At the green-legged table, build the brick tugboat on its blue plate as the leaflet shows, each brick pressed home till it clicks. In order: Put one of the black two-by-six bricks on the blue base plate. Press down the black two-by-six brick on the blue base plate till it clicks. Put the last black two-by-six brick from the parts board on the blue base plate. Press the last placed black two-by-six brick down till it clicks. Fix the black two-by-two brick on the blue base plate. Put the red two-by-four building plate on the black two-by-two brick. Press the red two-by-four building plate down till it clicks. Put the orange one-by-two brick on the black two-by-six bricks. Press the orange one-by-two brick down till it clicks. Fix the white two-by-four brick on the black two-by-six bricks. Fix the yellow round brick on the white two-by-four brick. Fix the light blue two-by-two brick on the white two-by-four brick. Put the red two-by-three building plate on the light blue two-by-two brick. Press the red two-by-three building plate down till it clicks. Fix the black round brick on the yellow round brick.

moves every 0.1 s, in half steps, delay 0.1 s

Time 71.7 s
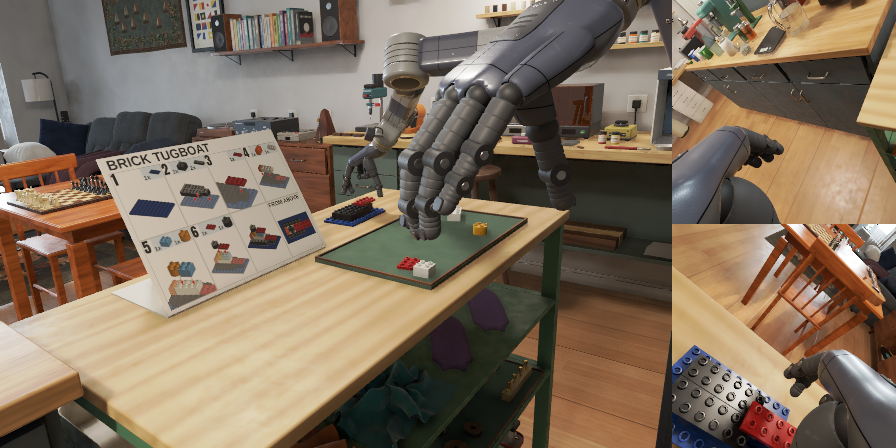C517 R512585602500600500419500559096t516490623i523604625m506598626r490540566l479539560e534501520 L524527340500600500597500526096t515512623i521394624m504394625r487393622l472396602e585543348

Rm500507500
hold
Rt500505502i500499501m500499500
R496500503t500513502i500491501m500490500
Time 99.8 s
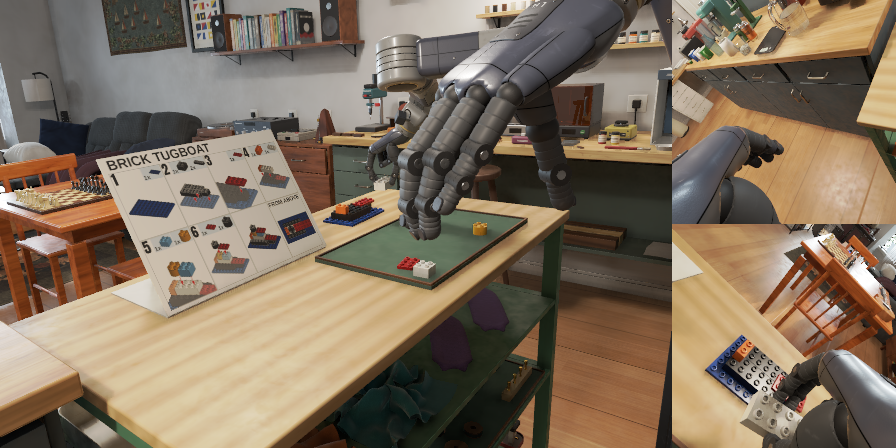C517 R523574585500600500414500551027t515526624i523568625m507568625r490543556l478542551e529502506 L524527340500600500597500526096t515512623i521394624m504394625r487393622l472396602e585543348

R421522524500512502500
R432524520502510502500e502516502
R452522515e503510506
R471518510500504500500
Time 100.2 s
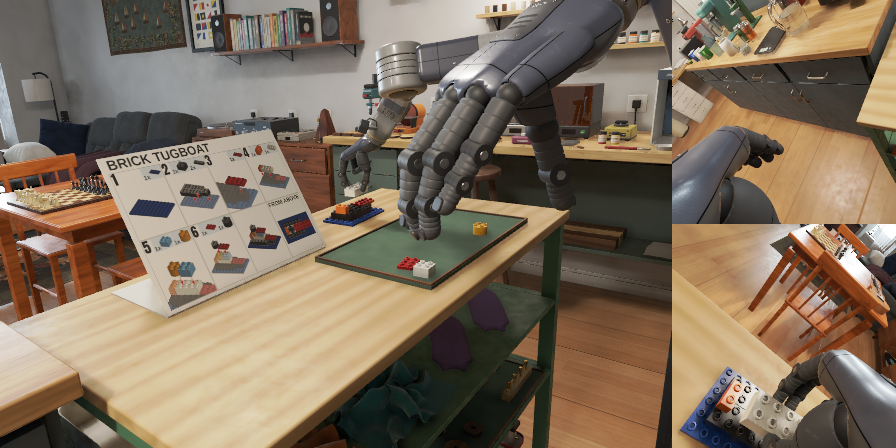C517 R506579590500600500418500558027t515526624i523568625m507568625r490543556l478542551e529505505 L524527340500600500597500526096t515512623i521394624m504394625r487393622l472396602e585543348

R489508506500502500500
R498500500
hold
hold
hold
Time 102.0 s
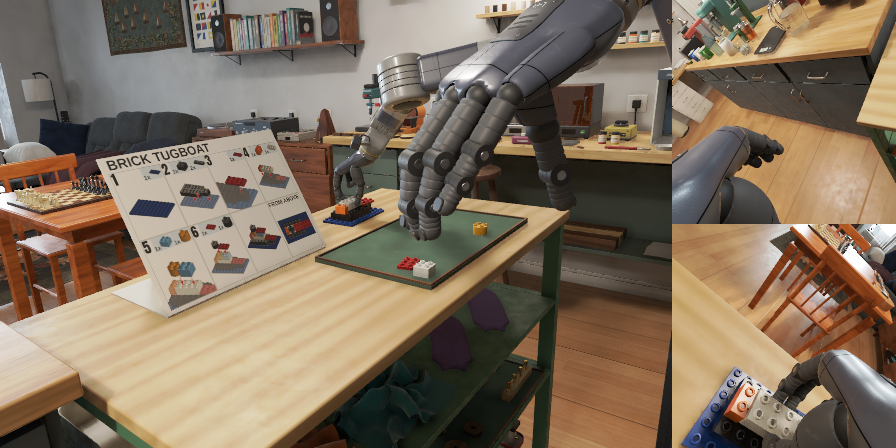C517 R503588590500600500419500559027t515526624i523568625m507568625r490543556l478542551e530511506 L524527340500600500597500526096t515512623i521394624m504394625r487393622l472396602e585543348

hold
hold
R502506498t502516496i500492498m499492498
R502510498t503526491i499487496m499487495r500500501l501499501
R502514498500500500500t503530489i499485496m499486495
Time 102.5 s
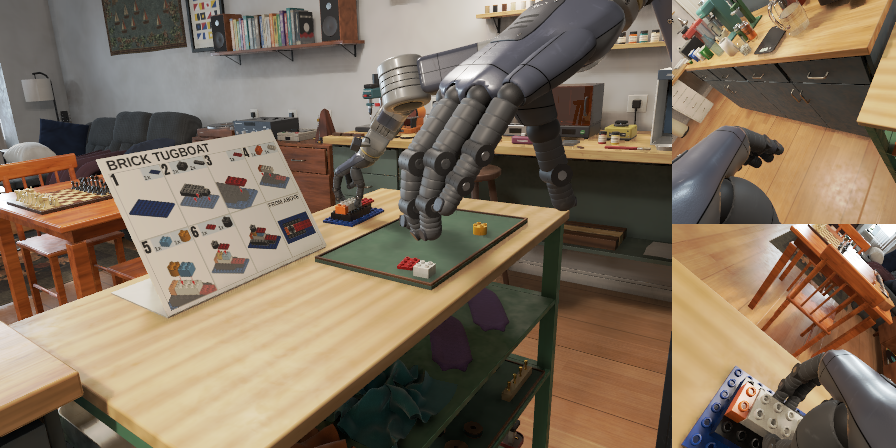C517 R503589590500600500419500559027t515526624i523568625m507568625r490543556l478542551e530511506 L524527340500600500597500526096t515512623i521394624m504394625r487393622l472396602e585543348

R502520498t503531489m499485495e501502506
R502528498r500500499l500500499e503510504
R502536500e505518505
R502534500
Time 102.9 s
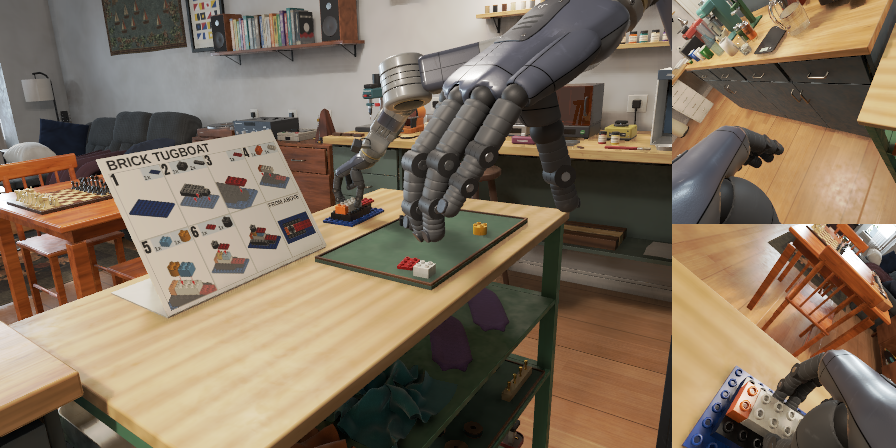C517 R503590590499600501419499559025t515527624i524567625m506567624r490543556l478541551e531512507 L525527339500600500597500526096t515512623i521394624m504394625r487393622l472396602e585543348

hold
R502520500
R502510500
R502504500
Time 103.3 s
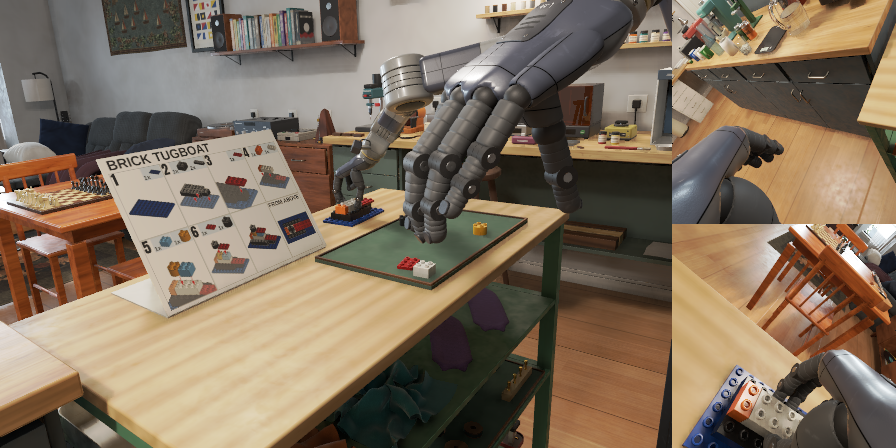C517 R503590590500600501419499559025t515527624i524567625m506567625r490543556l478541551e531512507 L525527339500600500597500526096t515512623i521394624m504394625r487393622l472396602e585543348

R504502499
R504502499
hold
R502502498t503531488i498485495m500485494
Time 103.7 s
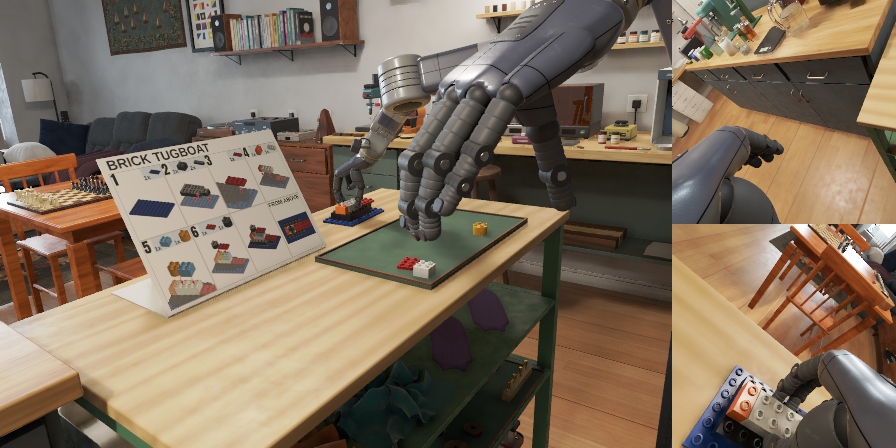C517 R503590590500600500419500559025t515527624i524567625m506567625r490543556l478541551e530511506 L524527340500600500597500526096t515512623i521394624m504394625r487393622l472396602e585543348

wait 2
R502500500t503528490i498486496m499486495
R502498500t501513497i499494499m500494498
Rt500499500i500501500m500501500
R502494500t500498500i500502500m500502500
R504480497t500497500i500503500m500503500
R507464495500502500500t500497500i500503500m500503500
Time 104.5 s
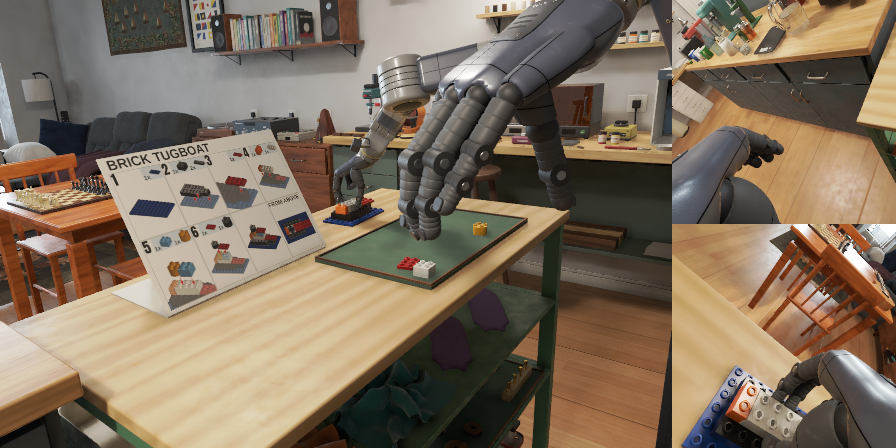C517 R503589590500600500419500559030t515524624i524569625m506569625r490543556l478541551e530511506 L524527340500600500597500526096t515512623i521394624m504394625r487393622l472396602e585543348

R524454482500510500500t500491500i500509500m500509500r500498502l500499502e490470469
R544452469500518500500t500490500i500509500m500509500r500498506l501498505e487466451
R555464460500526500500t500493500r500500505l500499504e488470443
R559478459500534500500r500499503l501498503
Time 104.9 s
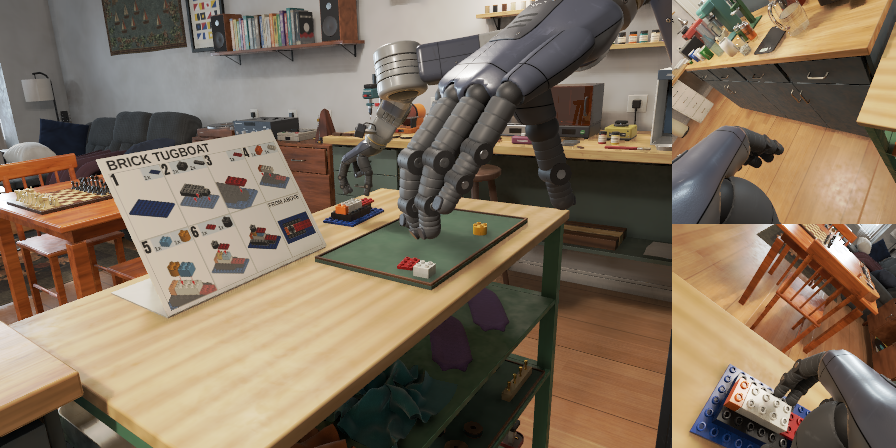C517 R511579585500600500427500569049t515514624i524579625m507579625r490541561l478540555e528504496 L524527340500600500597500526096t515512623i521394624m504394625r487393622l472396602e585543348

R557488459500536500500r500500502l500499504
R553492462500536500500r500500502
R552496466498536500500r500500502l500501503e499478454
R550498467498534500500r500500502
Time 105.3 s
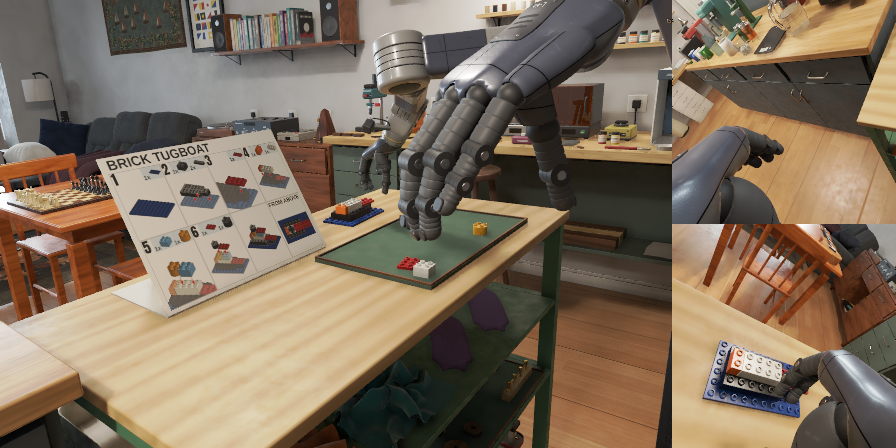C517 R521577577500600501446499584051t515514624i524579625m507580625r490541563l478539558e527502486 L524527340500600500597500526096t515512623i521394624m504394625r487393622l472396602e585543348

R548498467500534498500r500500502l501500501
R544498469500536498500r500500502
R544500469500536500500
R544500469500534500500e506466471
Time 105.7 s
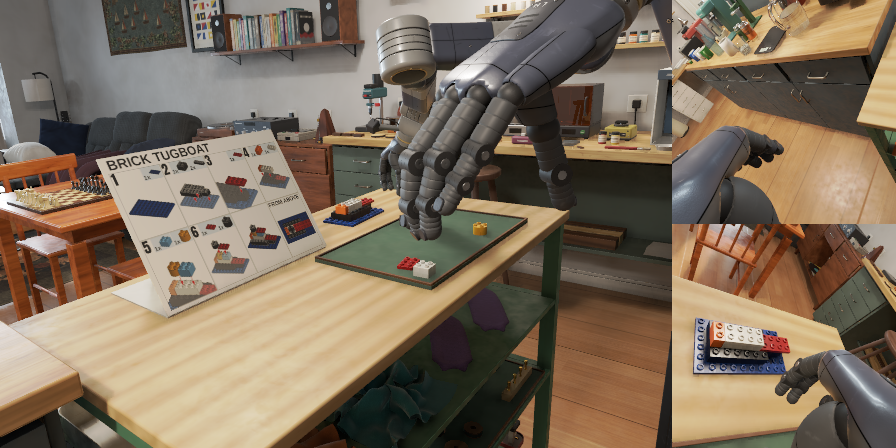C517 R531577570500600500472500596051t515514624i524579625m507580625r490541565l479539560e528497477 L524527340500600500597500526096t515512623i521394624m504394625r487393622l472396602e584543347

R544500469500534498500e507456481
R544500471498536498500e506450489
R544500471498536500500e508450497
R544502469500536500500e508450499
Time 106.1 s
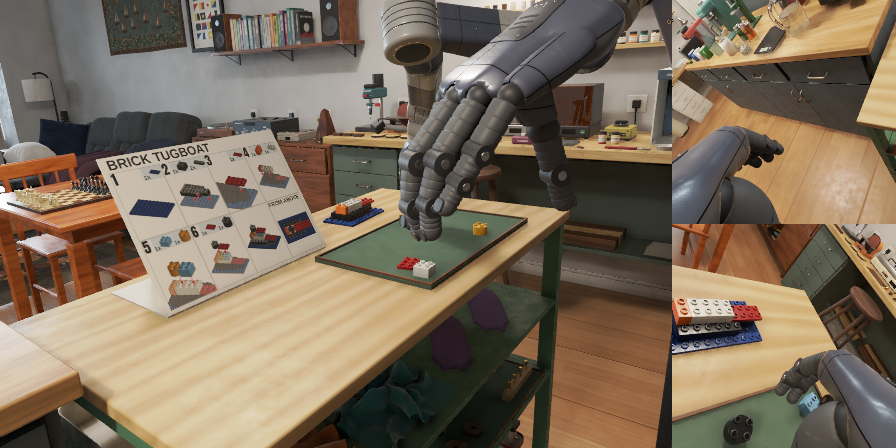C517 R541576563500600500499500600051t515514624i524579625m507580625r490541565l479539560e529489472 L524527340500600500597500526096t515512623i521394624m504394625r487393622l472396602e584543348

R544502469500534498500e508470489
R544500469500534500500e508500471
R548502469500536500500e508524458 L502500500
R550502469500536500500
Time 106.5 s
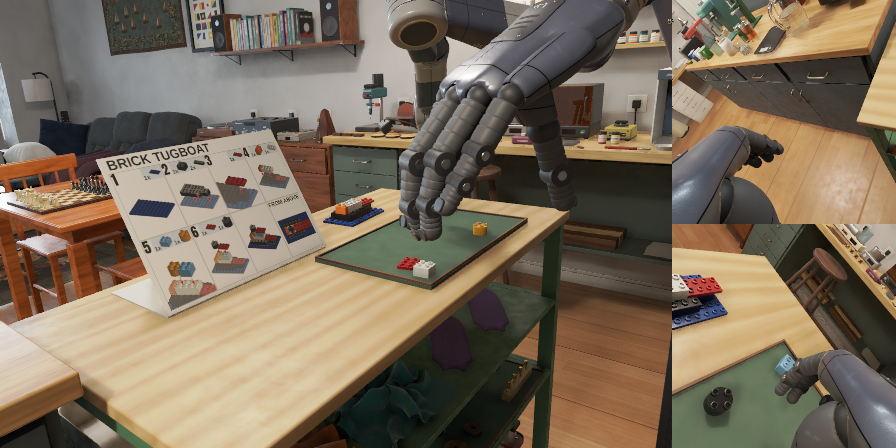C517 R550577556500600500525500597051t515514624i524579625m507580625r490541565l479539560e531482469 L524527340500600500597500526096t515512623i521394624m504394625r487393622l472396602e585543348

R552504468500536500500
R552504468500536500500
R554506466500536500500
R557508461498536500500e510522472
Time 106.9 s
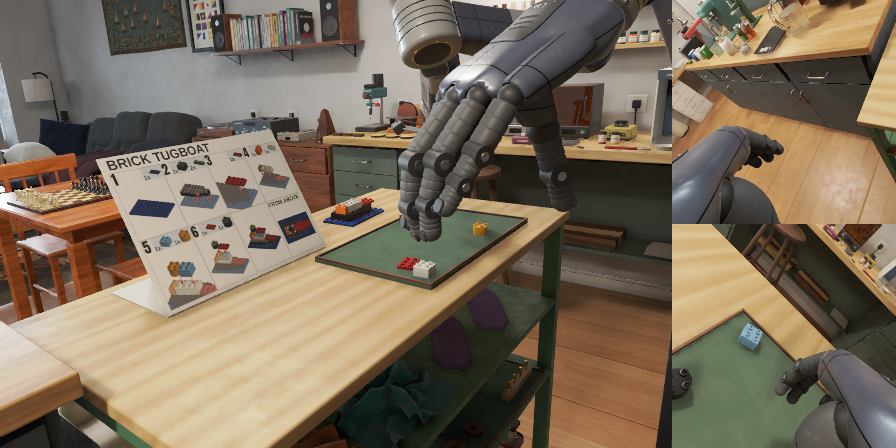C517 R561578549500600501551499586051t515514624i524579625m507580625r490541565l479539560e533490459 L524527339500600500597500526096t515512623i521394624m504394625r487393622l472396602e585543348

R559512459498534500500e509518480
R557516461500530500500e508514483
R548518469500518500500
R533514479
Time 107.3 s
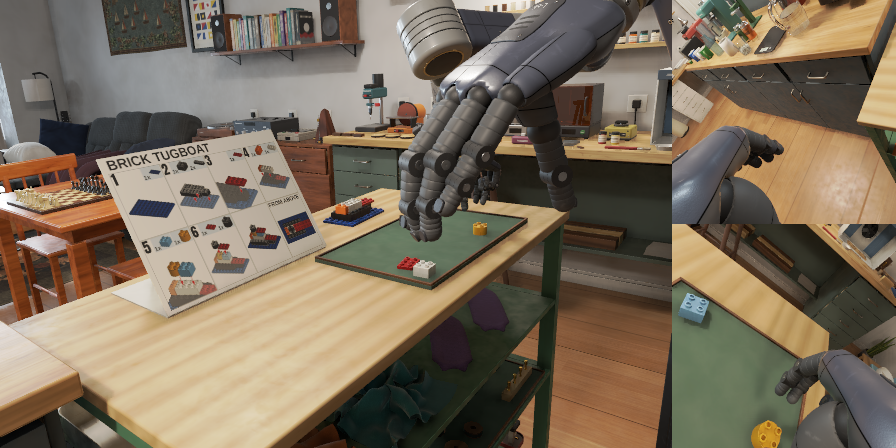C517 R573581540500600501570500572051t515514624i524579625m507580625r490541565l479539560e535494454 L524527339500600500597500526096t515512623i521394624m504394625r487393622l472396602e585543348

R519506489
hold
hold
hold
hold
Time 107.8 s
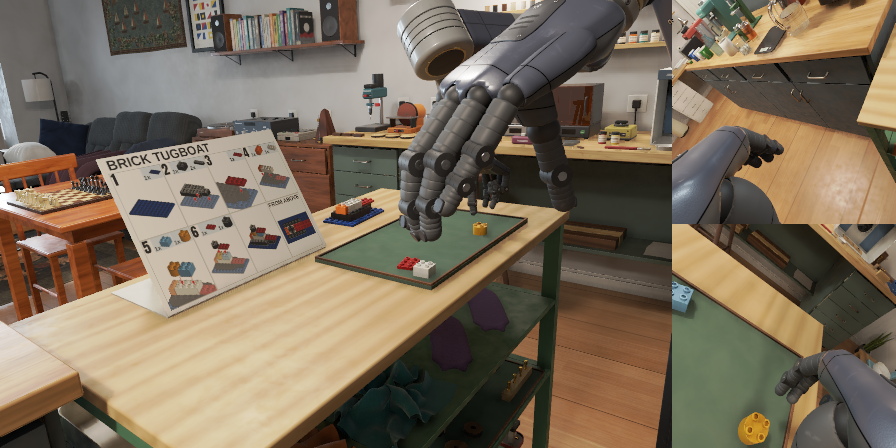C517 R576582538500600500570500571051t515514624i524579625m507580625r490541565l479539560e535494454 L524527339500600500597500526096t515512623i521394624m504394625r487393622l472396602e585543348

R502500502500502500500
hold
R502508502
R501518504
R499530504
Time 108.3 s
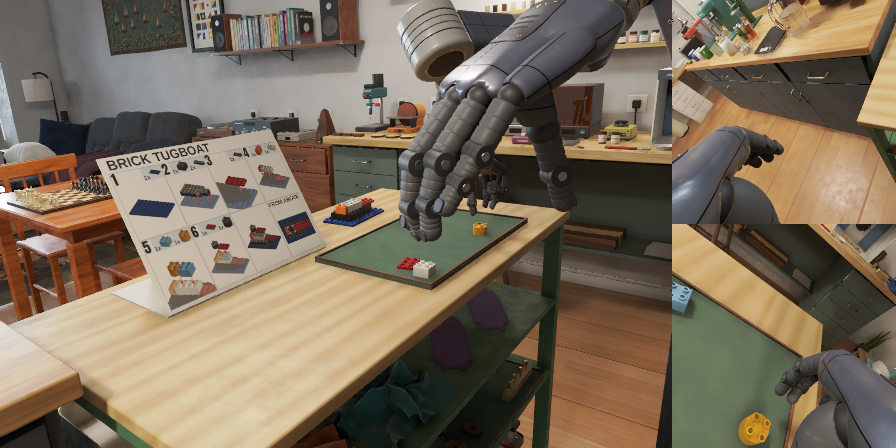C517 R576583538500600500571500570051t515514624i524579625m507580625r490541565l479539560e535495454 L524527339500600500597500526096t515512623i521394624m504394625r487393622l472396602e585543348

R499542504e494526515
R501544504e494526513
R503534504
R504520501
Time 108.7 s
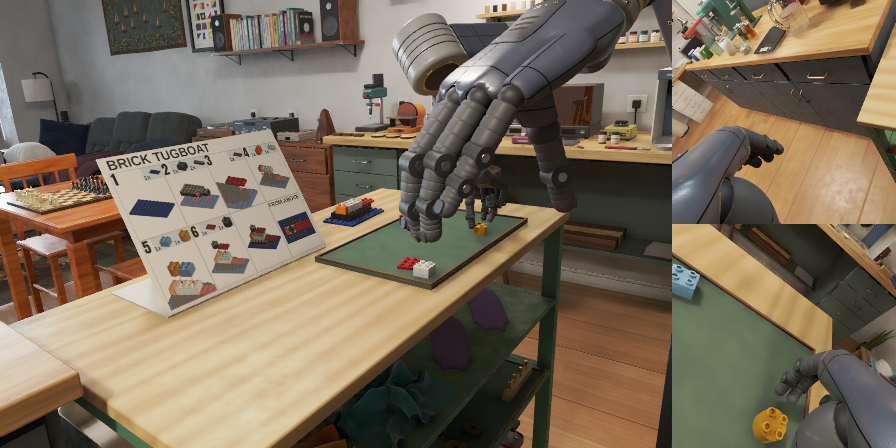C517 R576591538500600500571500570051t515514624i524579625m507580625r490541565l479539560e534500457 L524527339500600500597500526096t515512623i521394624m504394625r487393622l472396602e585543348

R504510499
hold
hold
hold
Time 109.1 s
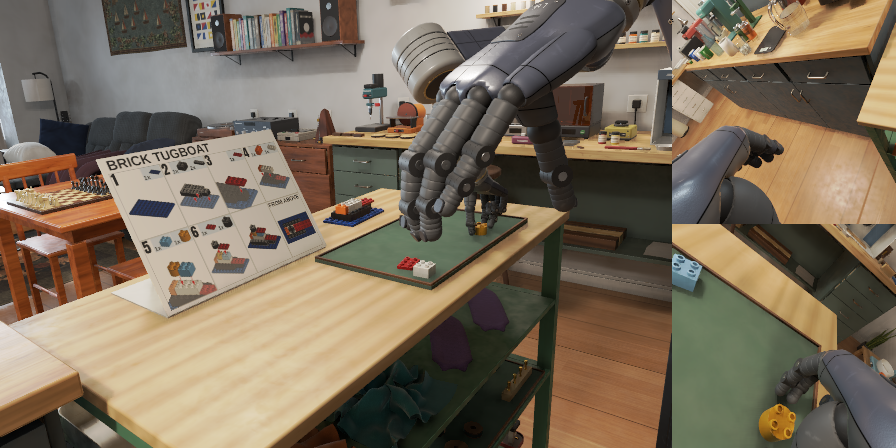C517 R576594538500600500571500570051t515514624i524579625m507580625r490541565l479539560e534503457 L524527339500600500597500526096t515512623i521394624m504394625r487393622l472396602e585543348

hold
hold
R501500504
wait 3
Rt500509500i500492500m500492500
Rt500512500i500488500m500488500
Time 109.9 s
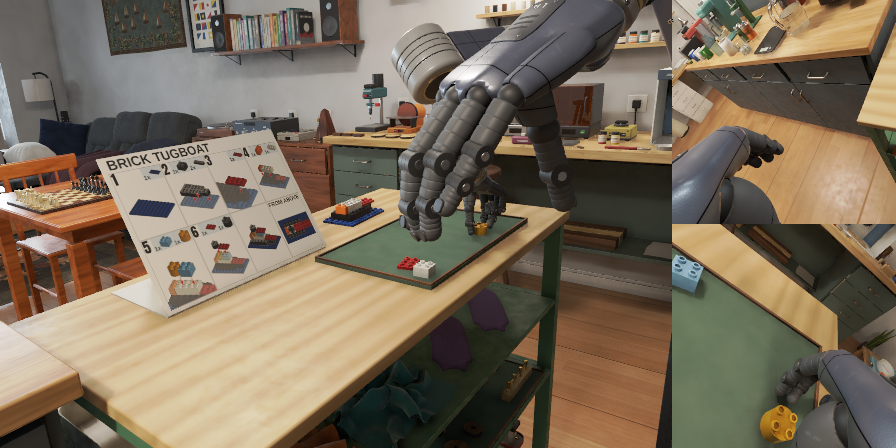C517 R576594539500600500571500570050t515514624i524579625m507579625r490541565l479539560e534503457 L524527339500600500597500526096t515512623i521394624m504394625r487393622l472396602e585543348

Rt500512500i500488500m500488500
Rt500511500i500488500m500488500
Rt500510500i500495500m500495500
Rt500497500i500497500m500501500
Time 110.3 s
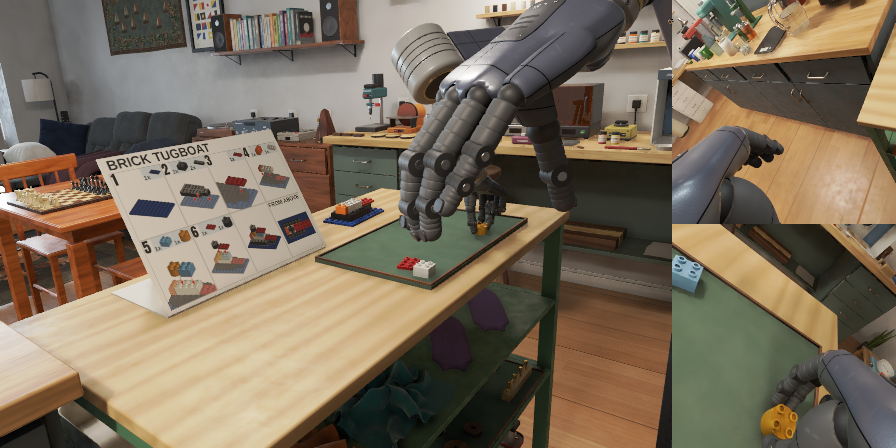C517 R576594539500600501571500570026t515525625i524565626m507567626r490541565l479539560e534503457 L524527339500600500597500526096t515512623i521394624m504394625r487393622l472396602e585543348

R502494502t500506498i499498499m500496498
R502480502t501511496i499495498m499493497r500500498l500500498
R502464502t501515496m499492497r500500497l501500497
R502452502t501511498i499496499m500494498
